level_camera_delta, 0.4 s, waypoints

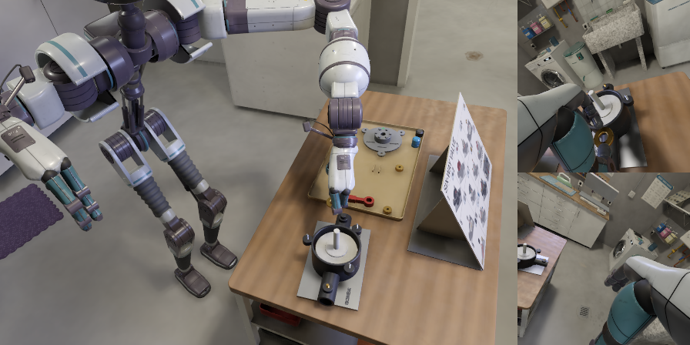R -408 502 491, 0 100 0, 77 0 -64, 119, tips 21 -14 152, 30 130 154, 6 130 155. L 109 864 742, -9 100 1, 0 -1 100, 17, tips 24 -31 134, 26 -82 135, 9 -55 81. Base. Camera 1795, -8 69 72, 99 12 0

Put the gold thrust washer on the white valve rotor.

R500500500500500500500 L494456387500500499497t500500498i500503498m500501501 B500500500
